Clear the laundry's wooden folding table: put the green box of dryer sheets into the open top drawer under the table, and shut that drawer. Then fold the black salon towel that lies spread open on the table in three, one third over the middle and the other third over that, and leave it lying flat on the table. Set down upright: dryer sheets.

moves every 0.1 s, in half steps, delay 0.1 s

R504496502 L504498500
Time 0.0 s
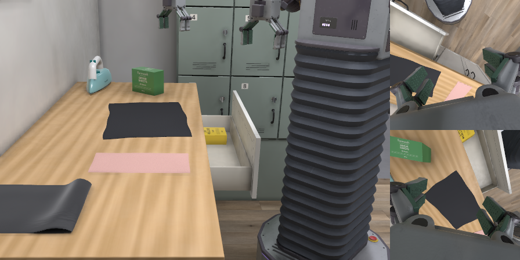C519 R479549696500600500573500432112e546473770 L556550594501600500574500433112e648493553

R499500506500494500500
R492508516500484500495
R480520535500466500500e491534513
R469532554499448502500e489562526
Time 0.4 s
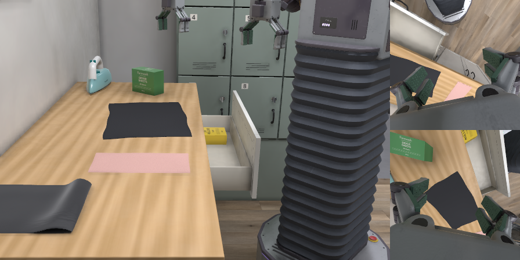C519 R477550698500600500579500438107e546474770 L556550594501600500574499433112e648493553

R461538563499436502497e488572528
R459540564500434500500e489554517
R460540563502436501500
R461540561502436501500
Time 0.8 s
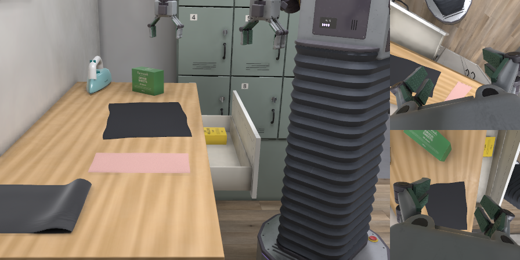C519 R468559712501600499598499479104e546485776 L556550594501600500574499433112e648493553

R461538559501436503500
R461538561501438503500
R461538563501436503500 L504496502
R461538561499436502500
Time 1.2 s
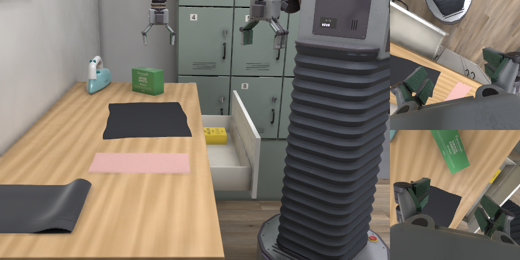C519 R459568724500600500597500525104e545489776 L556550594501600500574500433112e648493552

R460538563499436502500
R461538561502438501500
R464536558502440501500
R472528546501450503500
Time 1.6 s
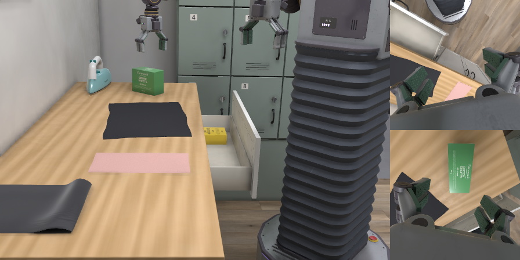C519 R452576736501600499579500561104e542493776 L556550594501600500574499433112e648493553

R481518533501466503500
R492506516501484503500
hold
hold
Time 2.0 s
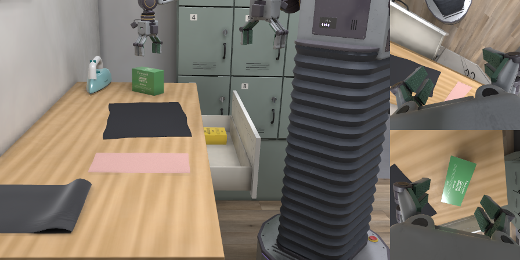C519 R447582744500600500560500580104e540497775 L556550594501600500574499433112e648493552

R504496500500500500500
hold
R502504501
R501520503
R499544506500498500496
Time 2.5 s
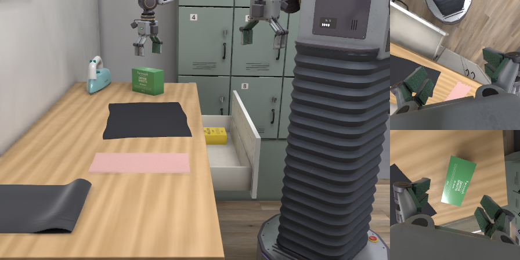C519 R447582744500600500560500580104e540497775 L556550594501600500574499433112e648493553

R496570507
R496580507
R498576504
R501560503
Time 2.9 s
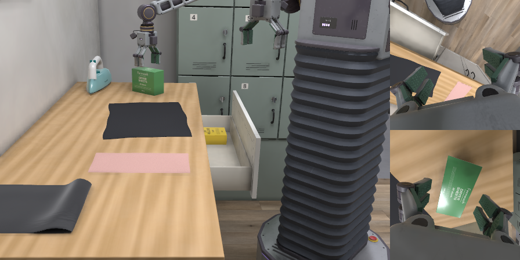C519 R446594745501600500559500581100e537502773 L556550594501600500574499433112e648493553

R504546500
R504530502
R504512500
hold
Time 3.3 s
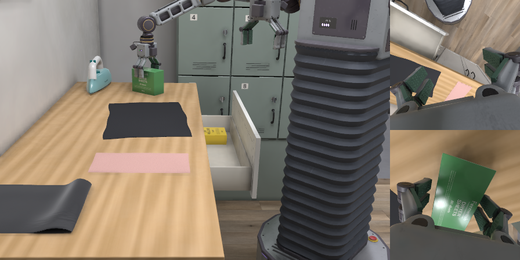C519 R445607745500600500559500581100e534507771 L556550594501600500574499433112e648493552

hold
R502496501500498500466
hold
R503496499
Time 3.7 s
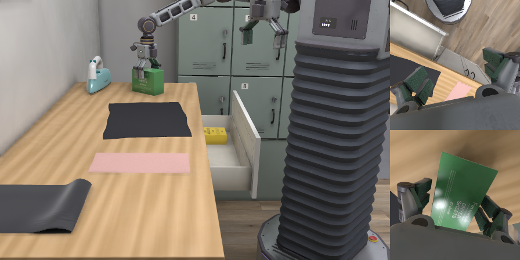C519 R445608745500600500559500581098e534507771 L556550594501600500574499433112e648493553

hold
hold
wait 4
R504494500
R506492501
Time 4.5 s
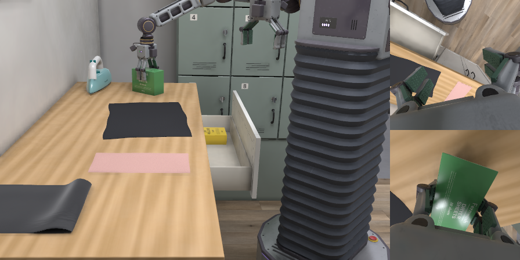C519 R445608745501600500558500581070e534507771 L556550594501600500574499433112e648493553

R506490501
hold
hold
hold
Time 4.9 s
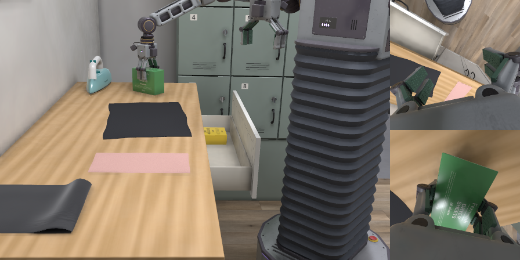C519 R446607745500600500558500581070e535506771 L556550594501600500574499433112e648493552

R504478500 L504504504501498503492
R505460498499502502500 L509512509504496504476
R518438487499504502500 L513522513508492506500
R536430469500508500500 L514526516509490509476
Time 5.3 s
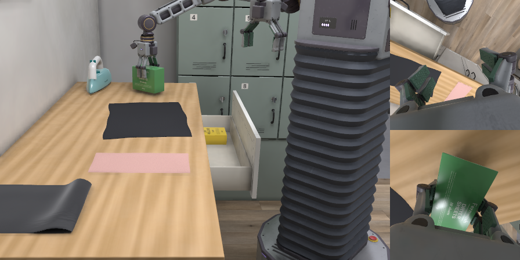C519 R446604745500600500559500581070e536504772 L556551595500600501575501434097e649494552

R560448443500516500500 L513528518509490509500
R581476422501522498500 L513530518509490509477
R592494414501524498500 L512530520509492509500
R594498411500526500500 L511530519509492509477
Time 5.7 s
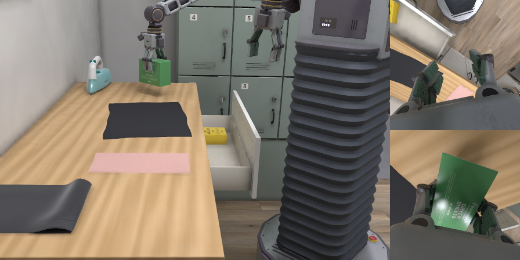C519 R457595734499600500567500574070e541495775 L559558599493599508579510440064e653499549

R592498414498526499500 L511530519510490507500
R592498414499526497500 L514532521510490507477
R594498411499526497500 L516534521511488510500
R594498411498526499500 L515538523513488511478
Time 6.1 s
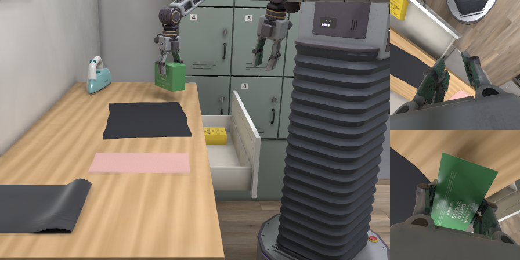C519 R475595715500600500580500560070e543491776 L560565603487598514583518447033e656504546

R593496412498526499500 L518544527514486512500
R593496412500528500500 L520552532516484513482
R593498412500528500500 L521562538520482514500
R591498412498526499500 L524568541523480516500e538552488
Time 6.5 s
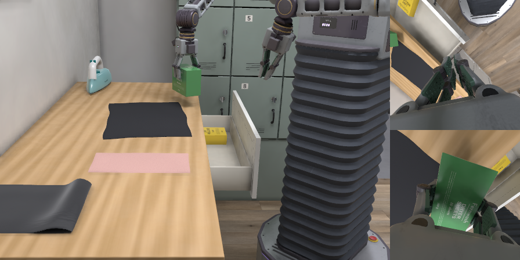C519 R492595698500600500589500546070e541493774 L563574608479596520585528456009e662511543

R591498412498526499500 L527572545528478516500e541554489
R593496412500526500500 L527574545528478516500e542560492
R592498414501526498500 L525576544528480516500
R586498418498526499500 L523570543527482513500
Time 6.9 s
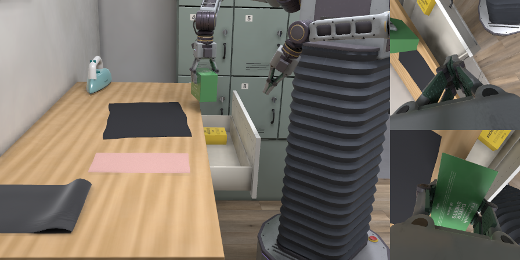C519 R513596676499600500597501525070e534505770 L568591617463587533587545478000e670522541

R582512421498524499500 L526568542528482512500
R576528429498520499500 L525566539528482512500
R557560448500514500500 L524570541529484513500
R533594470500508500500 L526572542529484513500
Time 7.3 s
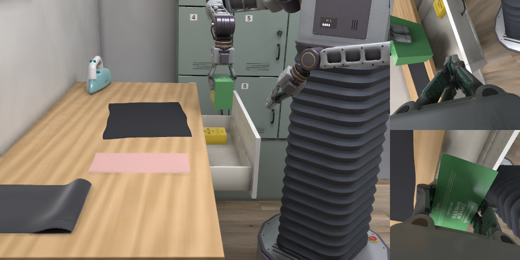C519 R530599659500600500600500508070e526527759 L573606626451575544584555500000e678538542

R513612488498504499500e503554477 L523566538528484512500
R504610500 L521558535524486510500
R501586503 L514540525517490506500
R501556503 L512524517511494505500
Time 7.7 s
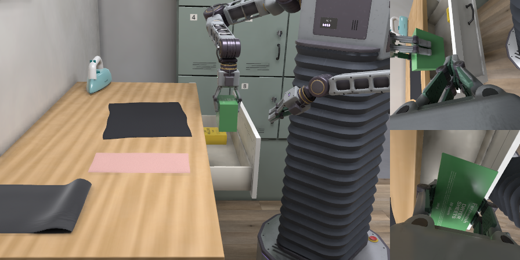C519 R534621655500600500600500504070e526541753 L577621634441562552578559521000e688555547

R501528503 L506512505
hold
hold
hold
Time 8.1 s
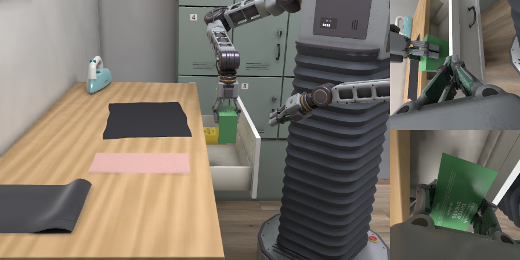C519 R534629655500600500600500504070e527544752 L579624636438558553576559525000e691560550

R502496501
L504496502502500501500
hold
R502498501 L504498500500500500500
hold
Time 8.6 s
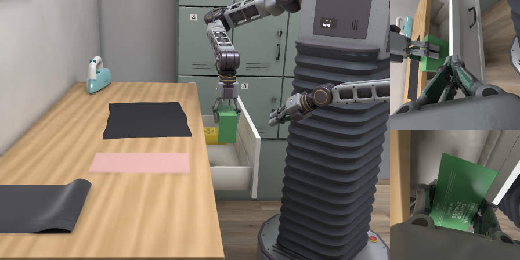C519 R534629655500600500600500504070e527544752 L579624637438557553576559526000e692560550

L502498501
hold
hold
hold
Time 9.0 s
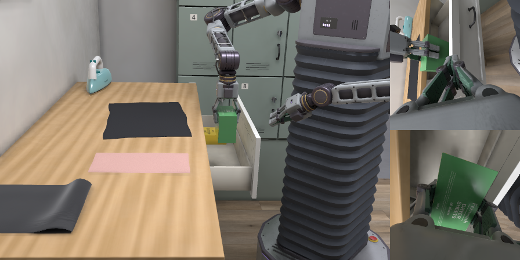C519 R534630655500600500600500504070e527544752 L579624637438557553577559526000e691560550

R503504499e500510496 L504506502e495502497
R503516499e500524496 L504518502e495516497
R502532501e499540497 L503534499e496532498
R502542501e499548497 L503544499e496544498
R502550501e500552496 L502550501e496548500
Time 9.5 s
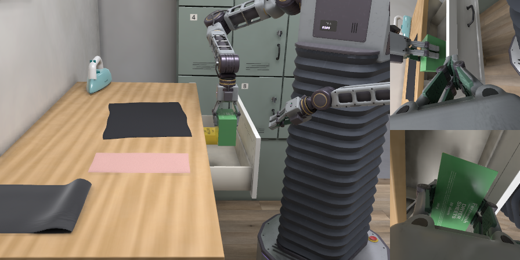C519 R533634655500600500600500504070e527548752 L579629637438557553577559526000e691563550

R503548499e500552496 L502548501e496546500
R504542500e500550496 L502544501e497544501
R504540500e499548497 L504542500e498542499
R502538501e499546497 L504540502e496542498
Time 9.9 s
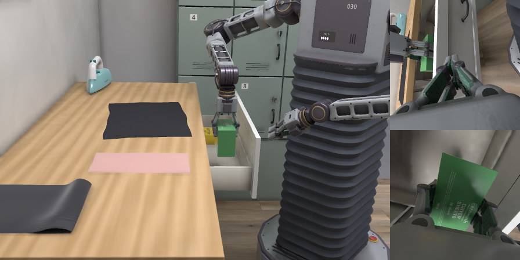C519 R533644655500600500600500504070e527559752 L579639636438557553577559526000e691574550

R502536501e499546497 L502538501e496540498
R502536501e499546497 L502540501e496540498
R503538499e499546497 L503540499e496540498
R502540501e499546497 L503540499e496542498
